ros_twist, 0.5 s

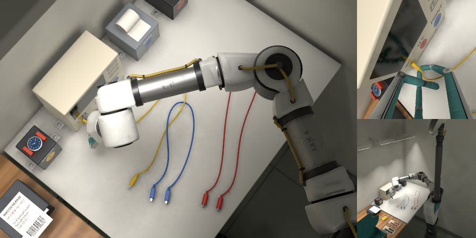R 711 -163 895, 48 -3 -88, -88 4 -48, 44, tips 0 54 154, 8 14 198, -6 14 198. Base. Camera 289 23 2263, 16 -23 -96, -82 -57 0

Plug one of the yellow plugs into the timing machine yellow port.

twist: {linear: {x: 0.002, y: 0.001, z: 0.000}, angular: {x: 0.00, y: 0.00, z: 0.00}}
gripper: {position: 0.041}
thumb: {thumb_x: 0.000, thumb_y: 0.000, thumb_z: 0.000}
index: {index_x: 0.000, index_y: 0.000, index_z: 0.000}
middle: {middle_x: 0.000, middle_y: 0.000, middle_z: 0.000}
cmd_vel: {linear: {x: 0.000, y: 0.000}, angular: {z: 0.000}}
